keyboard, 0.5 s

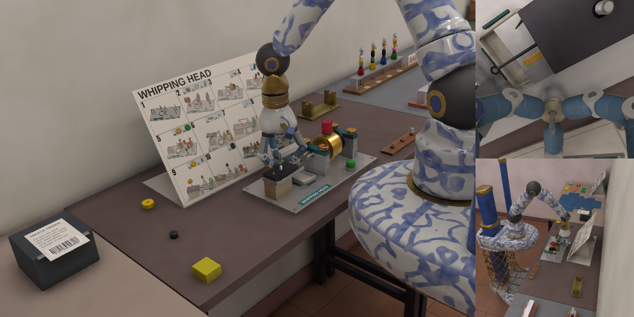R 49 543 1045, 0 100 1, -96 0 27, 18, tips 0 -19 132, 15 7 133, -14 7 133. Base. Camera 581, -4 45 89, 100 9 0

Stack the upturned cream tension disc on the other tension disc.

> z12 thumb 0 -9 1 index 9 6 2 middle -9 7 1
